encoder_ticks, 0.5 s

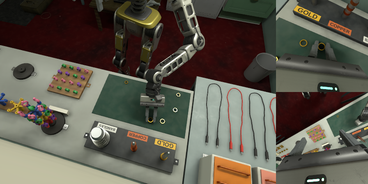R joints 128 4 -96 73 -53 98 -111, 402 35 401, 0 0 -100, 0 100 0, 110. L joints 18 44 -25 91 12 -61 -126, 545 413 20, 63 32 -71, 45 -89 0, 24. Torso joints 466. Base. Camera 799 484 759, -42 -24 -88, -51 86 1
3502,2098,951,2881,1446,3161,788,110,2255,2550,1768,3088,2184,1349,614,24,466,0,0,2048

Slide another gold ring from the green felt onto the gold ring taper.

3504,2097,952,2878,1447,3164,787,110,2400,2570,1792,3051,2271,1245,532,0,465,0,0,2048
